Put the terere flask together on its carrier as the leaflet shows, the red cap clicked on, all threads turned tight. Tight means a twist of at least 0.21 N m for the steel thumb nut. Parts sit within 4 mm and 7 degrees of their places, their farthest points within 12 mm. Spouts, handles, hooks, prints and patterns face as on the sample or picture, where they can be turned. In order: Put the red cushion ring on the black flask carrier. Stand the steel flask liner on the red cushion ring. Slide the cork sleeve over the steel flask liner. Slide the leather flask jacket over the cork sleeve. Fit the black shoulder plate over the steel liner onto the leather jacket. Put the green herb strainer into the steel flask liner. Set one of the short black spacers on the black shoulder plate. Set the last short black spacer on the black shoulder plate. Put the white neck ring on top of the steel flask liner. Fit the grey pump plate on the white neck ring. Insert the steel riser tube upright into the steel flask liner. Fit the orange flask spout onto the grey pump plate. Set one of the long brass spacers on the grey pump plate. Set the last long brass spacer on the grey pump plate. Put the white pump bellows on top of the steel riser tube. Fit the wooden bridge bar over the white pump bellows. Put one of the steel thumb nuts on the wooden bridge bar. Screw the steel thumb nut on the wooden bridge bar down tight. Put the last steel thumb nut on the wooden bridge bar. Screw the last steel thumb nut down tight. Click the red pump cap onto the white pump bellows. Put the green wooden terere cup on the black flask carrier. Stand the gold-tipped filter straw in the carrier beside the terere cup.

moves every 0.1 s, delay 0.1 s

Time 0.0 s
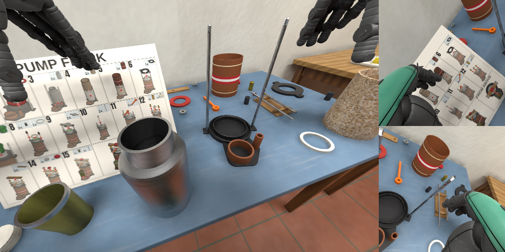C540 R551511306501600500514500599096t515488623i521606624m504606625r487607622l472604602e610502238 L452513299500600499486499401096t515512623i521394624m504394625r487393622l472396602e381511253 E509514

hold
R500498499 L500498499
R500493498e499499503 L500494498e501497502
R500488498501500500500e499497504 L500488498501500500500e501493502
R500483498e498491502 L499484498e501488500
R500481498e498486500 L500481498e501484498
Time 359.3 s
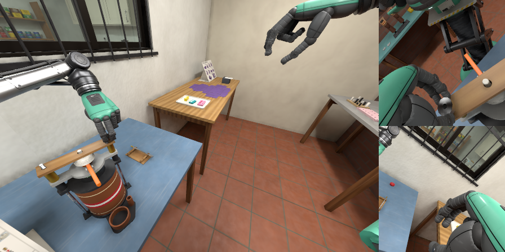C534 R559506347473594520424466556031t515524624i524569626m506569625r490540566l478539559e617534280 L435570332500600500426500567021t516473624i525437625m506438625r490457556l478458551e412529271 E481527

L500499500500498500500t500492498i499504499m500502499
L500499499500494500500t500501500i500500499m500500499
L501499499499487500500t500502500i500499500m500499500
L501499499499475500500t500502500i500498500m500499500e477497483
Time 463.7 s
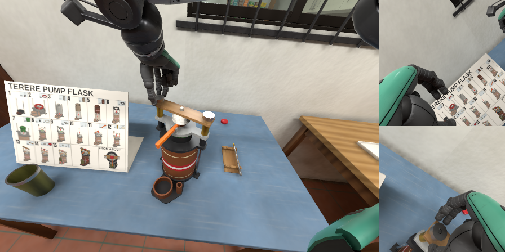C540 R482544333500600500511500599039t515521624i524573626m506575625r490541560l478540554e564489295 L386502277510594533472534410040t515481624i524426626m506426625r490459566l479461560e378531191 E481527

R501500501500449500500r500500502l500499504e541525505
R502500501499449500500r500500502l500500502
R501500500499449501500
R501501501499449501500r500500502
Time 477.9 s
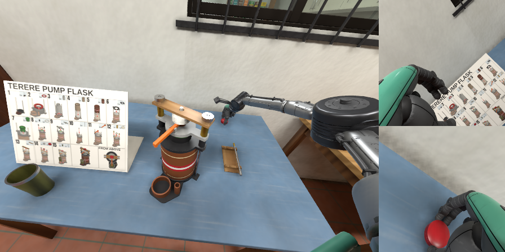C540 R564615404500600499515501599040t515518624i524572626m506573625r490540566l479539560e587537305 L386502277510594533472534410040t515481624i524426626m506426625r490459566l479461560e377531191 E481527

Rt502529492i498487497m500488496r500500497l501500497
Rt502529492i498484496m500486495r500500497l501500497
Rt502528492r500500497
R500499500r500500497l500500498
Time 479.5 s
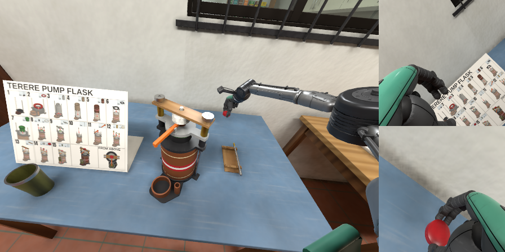C540 R562599403501600499504501600036t515521624i524572625m506572625r490542556l478542551e591531302 L386502277510594533472534410040t515481624i524426626m506426625r490459566l479461560e377531191 E481527

R487442484500471501500
R487441483500470501500e513487489
R487440482500469500500
R486439482499469500500
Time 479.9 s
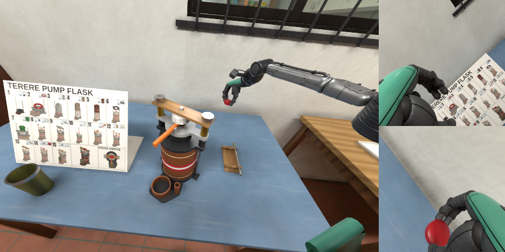C540 R557575396500600500464500593036t515521624i524572625m506572625r490542556l478542551e599526296 L386501277510594533472534410040t515481624i524426626m506426625r490459566l479461560e377531191 E481527

R486439483499469500500
R485440483499469500500
R485442481499468500500e482482506
R482445477500468501500e480481509
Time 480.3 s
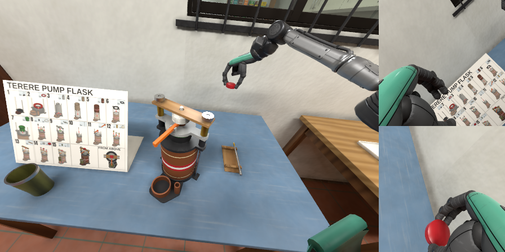C540 R551550389501600500427501568036t515521624i524572625m506572625r490542556l478542551e597521297 L386501277510594533472534410040t515481624i524426626m506426625r490459566l479461560e377531191 E481527

R476455470500467501500e483484506
R470470462499467500500
R464484456499467500500
R461494452499468500500
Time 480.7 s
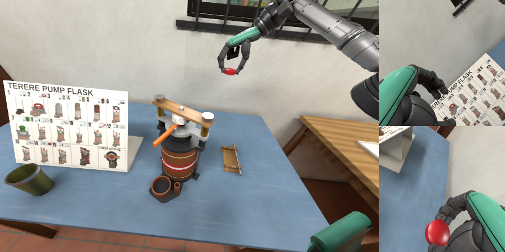C540 R541533376501600501404500527036t515521624i524572625m506572625r490542556l478542551e591515299 L386502277510594533472534410040t515481624i524426626m506426625r490459566l479461560e377531191 E481527

R460499450499469500500e501502499
R459500450499470500500e498499500
R459501449499470500500
R459501450499469500500t504529492i499485497r500501499
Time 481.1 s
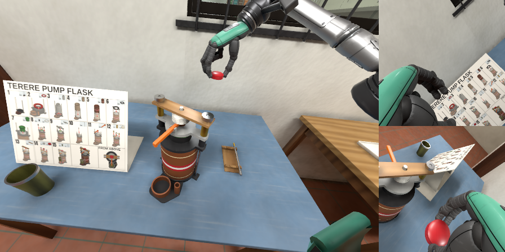C540 R524533355500600501401501483036t515521624i524572625m506572625r490542556l478542551e591515299 L386501277509594533472534410040t515481624i524426626m506426625r490459566l479461560e377531191 E481527

R460500450499469500500
R460501450499469499500e481496508
R461503451499470499500e479496508
R465506455499473500500e478498509
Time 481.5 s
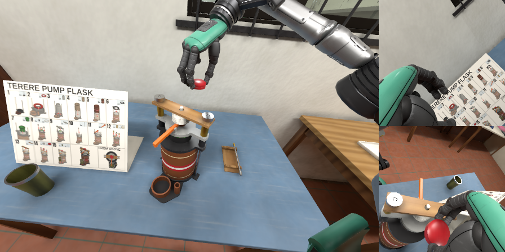C540 R507533334501600501419502442036t516521624i525572626m506572625r490543555l478542551e585515302 L386502277509594533472534410040t515481624i524426626m506426625r490459566l479461560e377531191 E481527

R477514470499482500500e487505507
R489519486499491500500e496507504
R497514496
hold
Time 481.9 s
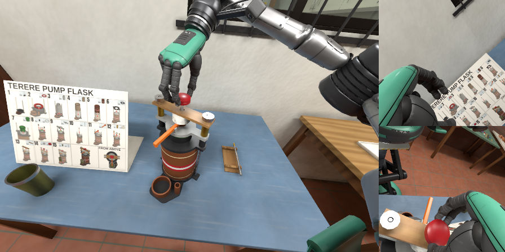C540 R499539324501600500434501425036t516521624i525572626m506572625r490543555l478542551e580515305 L386502277510594533472534410040t515481624i524426626m506426625r490459566l479461560e378531191 E481527

R500500499
hold
R500501500t503533489i497482495m499484495
R501505501499500499500t504536486i497481494m499482494
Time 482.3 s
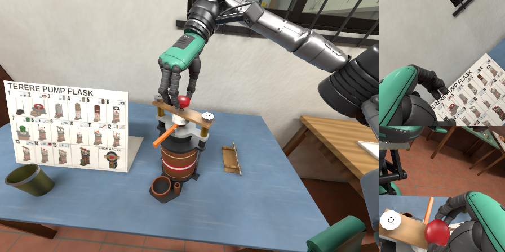C540 R499540323501600500434501425036t516521624i525572626m506572625r490543555l478542551e580516305 L386502277510594533472534410040t515481624i524426626m506426625r490459566l479461560e378531191 E481527

R501510501498500498500t504537486i497480494
R500511501
R499509501
R500504500
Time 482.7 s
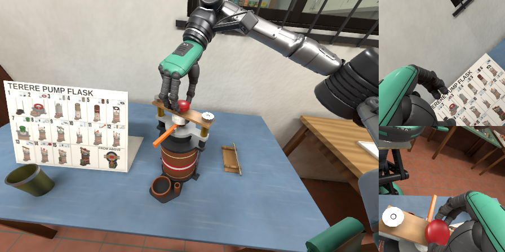C540 R499543324503600498434501425036t516522624i524572626m505572625r490543555l478542551e579517305 L386502277510594533472534410040t515481624i524426626m506426625r490459566l479461560e378531191 E481527

hold
hold
hold
R500503500
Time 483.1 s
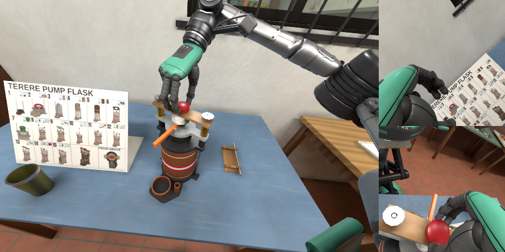C540 R499544324503600498434501425036t516522624i524572626m505572625r490543555l478542551e580518305 L386502277510594533472534410040t515481624i524426626m506426625r490459566l479461560e377531191 E481527

R500506500
R500509500
R500512500
R500515500
